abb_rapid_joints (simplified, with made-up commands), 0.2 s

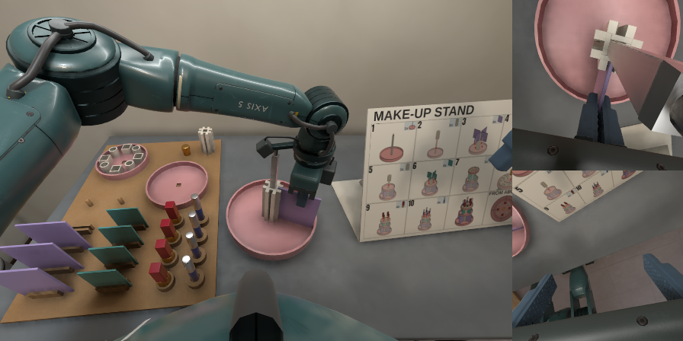R joints 137 80 -102 121 -64 115 -125, 302 -351 320, -1 -1 -100, -16 -99 1, 110. L joints 102 -4 -108 82 -75 73 -29, 413 -98 112, 0 0 -100, 93 -36 0, 3. Torso joints 317. Base. Camera 111 0 498, 71 0 -70, 0 -100 0
T_ROB_R: MoveAbsJ [137.3,79.6,-102.1,120.8,-63.7,115.3,-124.9], v10, fine, tool0;
T_ROB_R: g_MoveTo 110.0;
T_ROB_L: MoveAbsJ [102.0,-4.4,-108.1,81.7,-74.9,73.2,-29.2], v10, fine, tool0;
T_ROB_L: g_MoveTo 3.2;
Set_torso [317.2];
Set_base [0.0,0.0,0.0];

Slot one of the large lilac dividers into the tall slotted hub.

T_ROB_L: MoveAbsJ [101.8,-4.5,-108.3,81.6,-75.2,73.0,-29.1], v20, fine, tool0;
T_ROB_L: g_MoveTo 0.0;
Set_base [0.1,0.0,0.0];
